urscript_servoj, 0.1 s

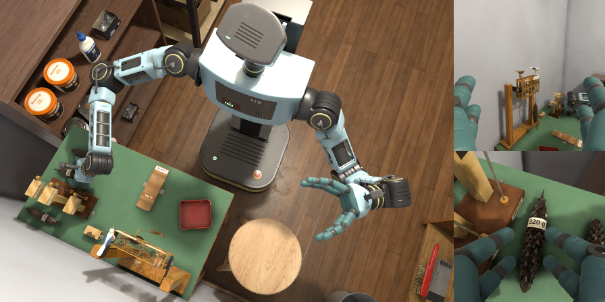R joints 42 63 -45 100 -150 97 4, 512 -486 42, 23 -60 -76, -94 -35 0, 32, tips 18 -24 131, 19 24 131, -19 24 131, -19 -24 131. L joints 24 35 40 127 -68 76 -105, 389 276 437, 55 -82 18, -83 -55 0, 112, tips 19 66 131, 19 -66 131, -19 -66 131, -19 66 131. Torso joints 568. Base. Camera 555 115 1237, -26 -11 -96, -37 93 0
servoj([0.7256, 1.1033, -0.7856, 1.7435, -2.6122, 1.6949, 0.0674]) # right
rq_move(182) # right
set_thumb([0.018, -0.024, 0.131]) # right
set_index([0.019, 0.024, 0.131]) # right
set_middle([-0.019, 0.024, 0.131]) # right
set_ring([-0.019, -0.024, 0.131]) # right
servoj([0.4103, 0.6182, 0.7055, 2.2079, -1.1935, 1.3233, -1.8319]) # left
rq_move(0) # left
set_thumb([0.019, 0.066, 0.131]) # left
set_index([0.019, -0.066, 0.131]) # left
set_middle([-0.019, -0.066, 0.131]) # left
set_ring([-0.019, 0.066, 0.131]) # left
set_torso([0.568])
set_base([0.000, 0.000, 0.0000])

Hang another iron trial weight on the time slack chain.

servoj([0.7064, 1.0972, -0.7962, 1.7326, -2.6246, 1.6702, 0.0828]) # right
set_thumb([0.018, -0.023, 0.130]) # right
set_middle([-0.019, 0.025, 0.131]) # right
